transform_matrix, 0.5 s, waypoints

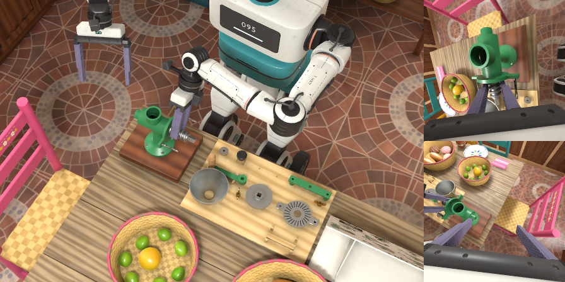R 477 -293 279, 43 25 -87, 44 -90 -5, 128. L 458 -50 170, 43 1 -90, -90 -10 -42, 35. Base. Camera 1127 525 1664, -41 -27 -87, -55 84 -1
right matrix: 0.792 0.436 0.426 0.477 0.358 -0.898 0.254 -0.293 0.494 -0.048 -0.868 0.279; gripper: 0.128
left matrix: 0.095 -0.900 0.426 0.458 -0.995 -0.102 0.006 -0.050 0.038 -0.425 -0.905 0.170; gripper: 0.035
base: 0.000 0.000 0.000

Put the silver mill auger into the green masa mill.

right matrix: 0.792 0.437 0.426 0.477 0.358 -0.898 0.255 -0.292 0.494 -0.049 -0.868 0.279
left matrix: 0.094 -0.899 0.429 0.459 -0.995 -0.103 0.004 -0.056 0.041 -0.427 -0.903 0.169; gripper: 0.051
